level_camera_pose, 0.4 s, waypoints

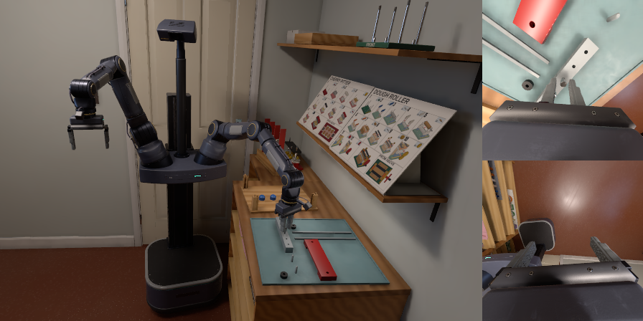R -571 423 1124, 0 100 0, -96 0 -29, 110. L 234 709 1059, 0 100 0, -80 0 -60, 25. Base. Camera 772, 2 37 93, 100 -7 0
R357606531500600500404500471110 L558677515500600500420500440025 B500500500

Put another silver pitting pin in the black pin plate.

L558677515500600500420500440008
